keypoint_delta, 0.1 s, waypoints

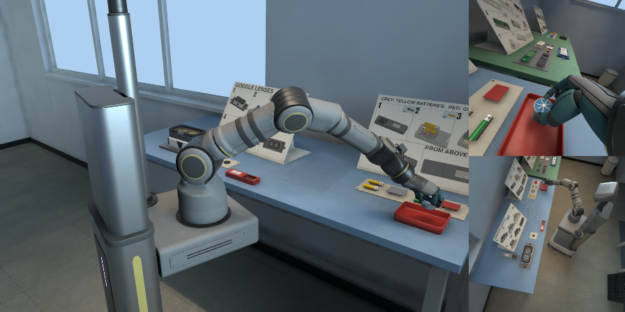R 539 521 937, 41 85 33, 62 0 -78, 19, tips 12 18 104, 13 61 105, 5 38 53. Base. Camera 586, -1 37 93, 100 2 0

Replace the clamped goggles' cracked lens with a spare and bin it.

R489541507509500489491500512t502514497i501486496m500500500 B500501500
